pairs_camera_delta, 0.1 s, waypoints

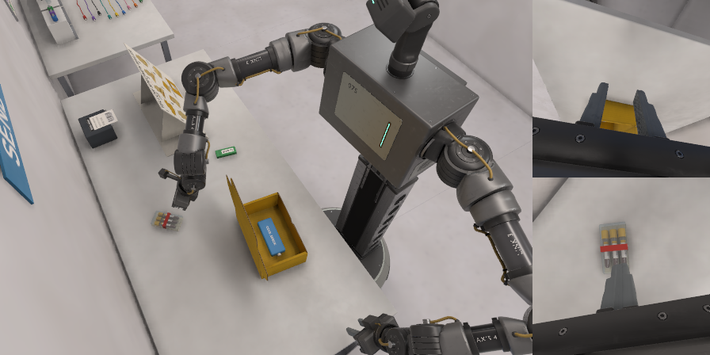R -312 90 1335, -45 46 77, 9 -83 55, 0. L 256 425 1093, -35 17 92, -82 42 -39, 35. Base. Camera 1289, 0 -54 -84

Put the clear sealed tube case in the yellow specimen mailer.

R: position x=+2 y=+8 z=-6 rotation rx=-0.2 ry=-0.2 rz=+0.1 grip=+40 | L: position x=+1 y=-1 z=+0 rotation rx=-0.3 ry=+0.0 rz=+0.4 | base forward=+1 left=+0 turn_left=+0.1
